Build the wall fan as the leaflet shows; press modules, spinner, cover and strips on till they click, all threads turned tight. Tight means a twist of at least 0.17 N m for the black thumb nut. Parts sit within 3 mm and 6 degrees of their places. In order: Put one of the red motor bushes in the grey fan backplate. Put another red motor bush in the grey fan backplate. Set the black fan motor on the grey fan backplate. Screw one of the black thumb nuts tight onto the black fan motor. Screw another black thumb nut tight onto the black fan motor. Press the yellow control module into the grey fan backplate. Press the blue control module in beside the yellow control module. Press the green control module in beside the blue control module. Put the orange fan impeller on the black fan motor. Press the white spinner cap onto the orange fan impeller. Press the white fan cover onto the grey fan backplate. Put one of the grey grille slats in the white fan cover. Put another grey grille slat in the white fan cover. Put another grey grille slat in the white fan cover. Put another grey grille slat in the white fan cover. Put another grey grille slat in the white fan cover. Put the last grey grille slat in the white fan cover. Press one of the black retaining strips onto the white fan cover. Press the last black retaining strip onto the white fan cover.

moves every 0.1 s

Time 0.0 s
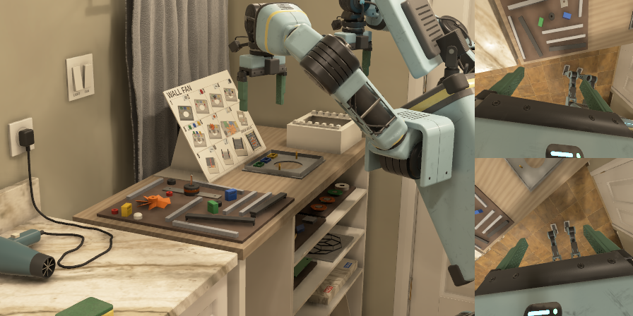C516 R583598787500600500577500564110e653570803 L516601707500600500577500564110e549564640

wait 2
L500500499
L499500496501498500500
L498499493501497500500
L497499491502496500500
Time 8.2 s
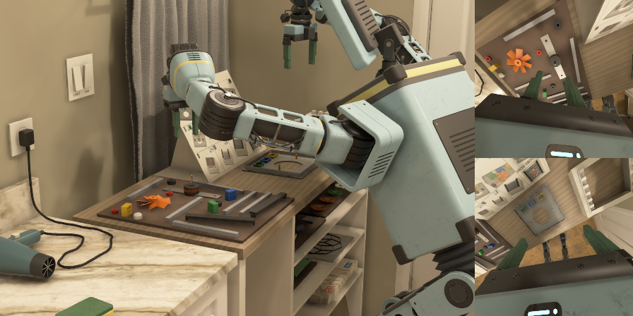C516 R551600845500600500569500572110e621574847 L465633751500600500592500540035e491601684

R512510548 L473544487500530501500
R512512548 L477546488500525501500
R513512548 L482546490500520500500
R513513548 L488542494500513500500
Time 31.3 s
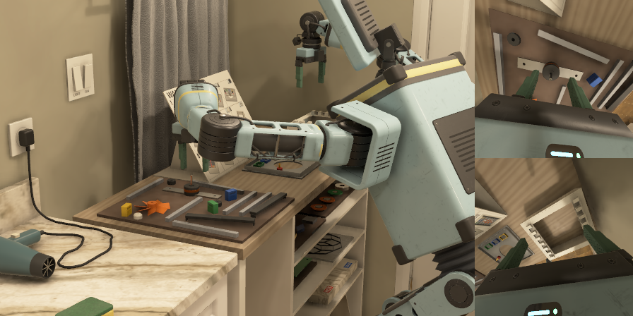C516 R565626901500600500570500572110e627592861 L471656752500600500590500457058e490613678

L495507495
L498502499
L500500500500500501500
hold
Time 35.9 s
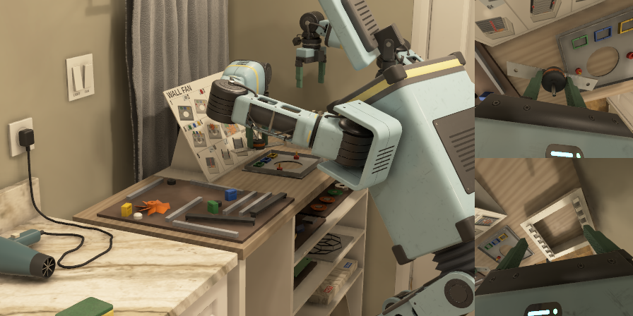C516 R565626901500600500570500572110e627592861 L518651801500600500582500557043e495601727

L536509536500477500500
L536512535500478500500
L534513534500480500500
L529513529500482500500e522502532
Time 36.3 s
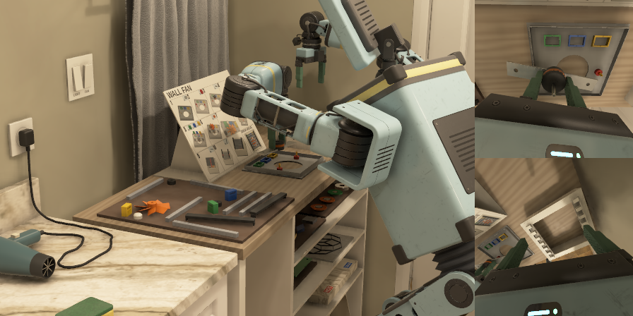C516 R565626901500600500570500572110e627592861 L534657816500600499559500581043e504603745

L523513523501485500500e518502524
L515513516501490500500e512504516
L509513509500495500500
L504508504500498500500
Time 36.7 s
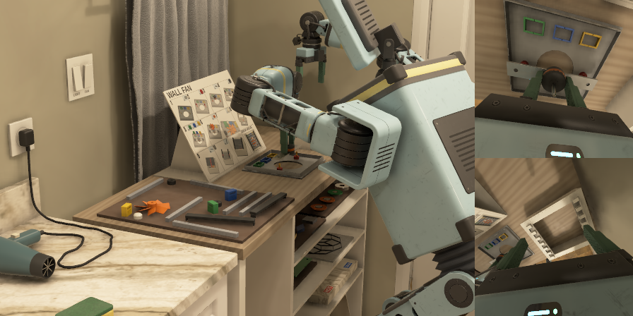C516 R565625901500600500570500572110e627591861 L541663824500600500545500589043e510604753

hold
hold
hold
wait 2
L500500500
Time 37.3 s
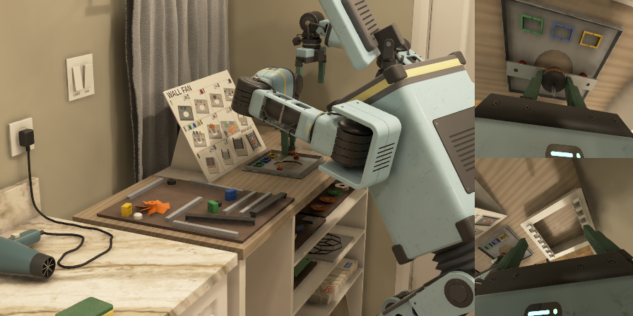C516 R565626901500600500570500572110e627592861 L541663824500600500545500589043e510605753

L500501499
L500503499
L500504500
L500504500
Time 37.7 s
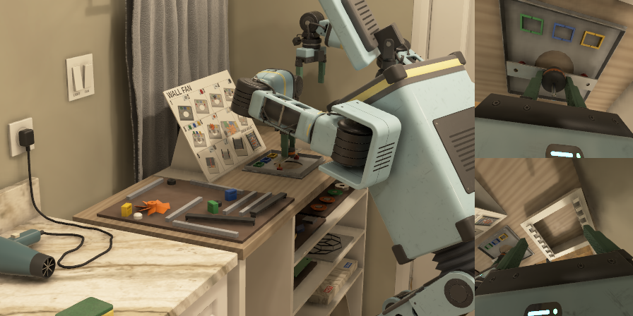C516 R565626901500600500570500572110e627592861 L541665824500600500545500589043e510605753

L501504500
L501504500
L500504500
L500503500
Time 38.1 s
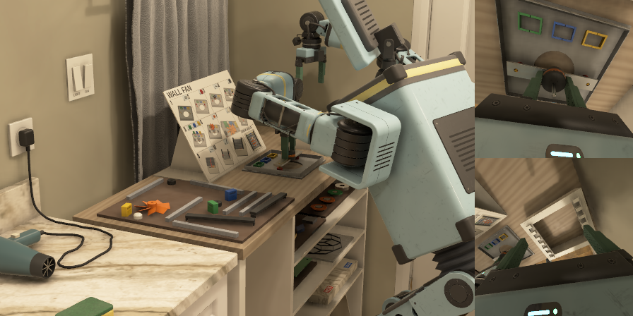C516 R565626901500600500570500572110e627592861 L541667824500600500545500589043e510607754

L500503500
L500504500
L500504499
L500503499
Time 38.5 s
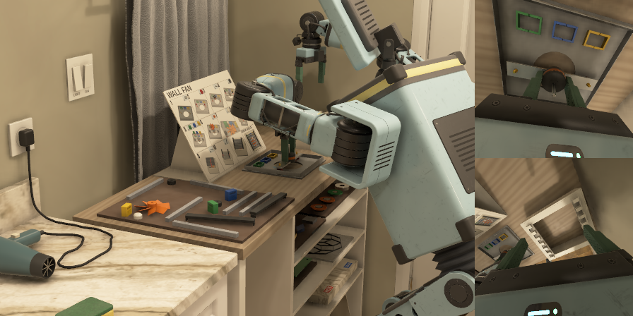C516 R565626901500600500570500572110e627592861 L541669824500600500545500589043e510608754

L500501500
hold
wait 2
L500500500500499500510
L500500500500499500509
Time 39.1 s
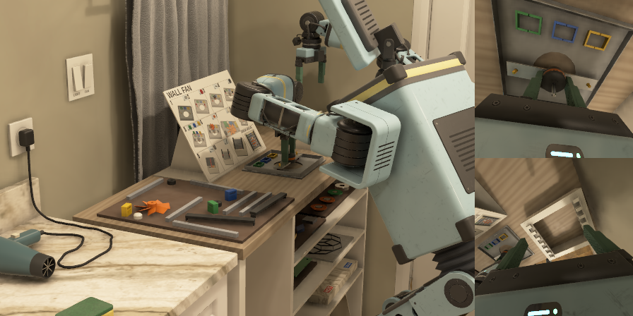C516 R565626901500600500570500572110e627592861 L541669824500600500544500590048e510608754

hold
hold
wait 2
L500491500
L500481500
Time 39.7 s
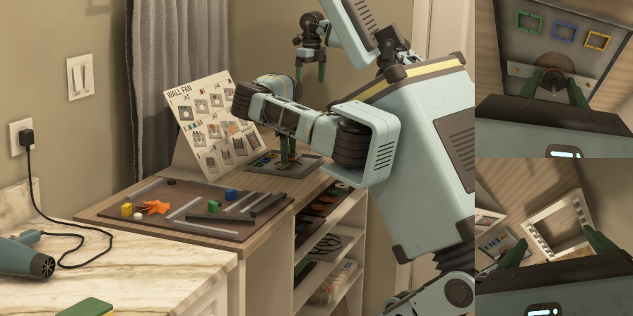C516 R565626901500600500570500572110e627592861 L541668824500600500544500590052e510607754

L500470500
L498465498500500500487e502481496
L486468486e492480483
L473475474
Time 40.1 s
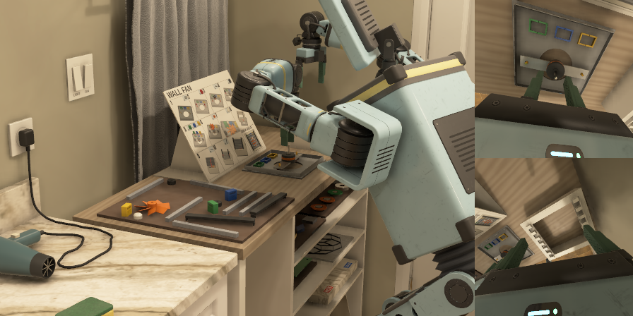C516 R565626901500600500570500572110e627592861 L539654822500600500544500590039e509600750

L464484467
L462490465
L461493464e478498460
L461494465e481498459
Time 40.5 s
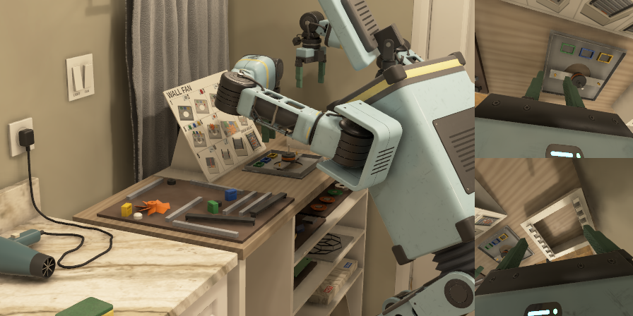C516 R565626901500600500570500572110e627592861 L523649806500600500544500590039e498598733

L460496465e483502460
L459497466e485505460
L459498467e488505462
L459499467e491503462
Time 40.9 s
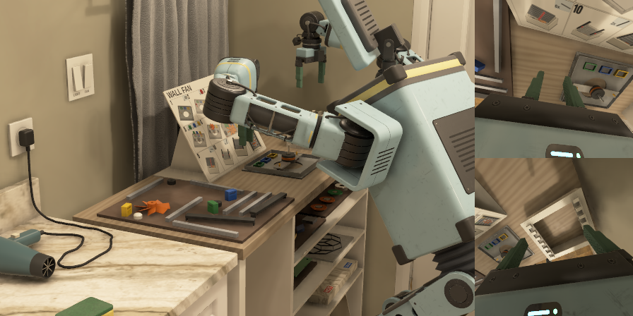C516 R565626901500600500570500572110e627592861 L505647791500600500544500590039e492600715

L458500468
L457502469
L455503471
L454505472
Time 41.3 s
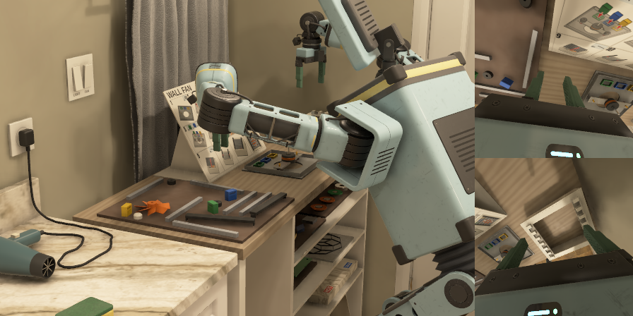C516 R565626901500600500570500572110e627592861 L487648778501600500544500590039e489603701

L454508475e498507481
L454511479e499505487
L454515486500500501500
L456519492
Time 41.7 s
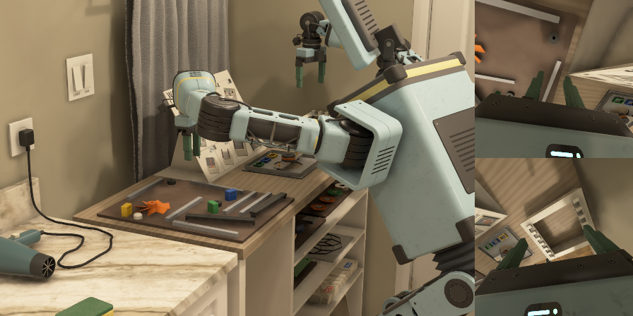C516 R565626901500600500570500572110e627592861 L467653768501600500544500590039e489607695

L464520502
L473521509
L484518512
L492514509
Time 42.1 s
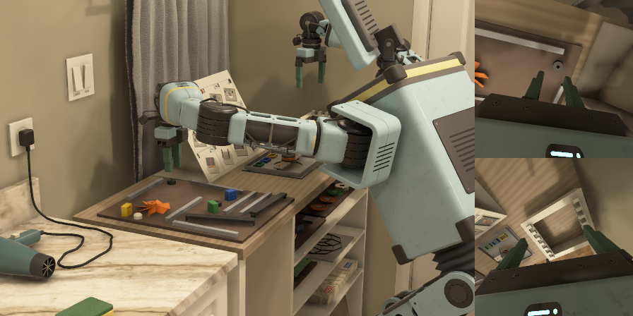C516 R565626901500600500570500572110e627592861 L454661771501600500544500590039e488611701

L497508505
L499503502
hold
hold
hold
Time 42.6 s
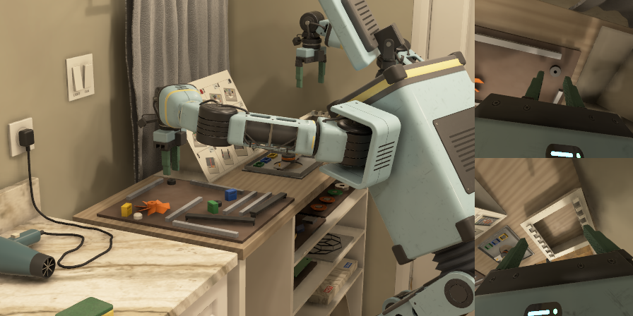C516 R565626901500600500570500572110e627592861 L453663772500600500544500590039e488612703

hold
L500504501
L499509502
L499513502
L500514502
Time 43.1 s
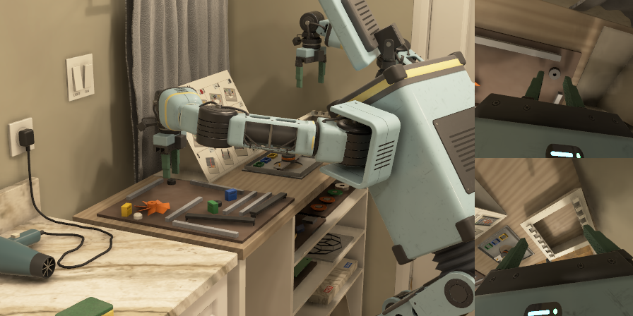C516 R565626901500600500570500572110e627592861 L453667773500600500544500590039e488613703

L500512501
L500510500e500500500
L500506500
L500503501
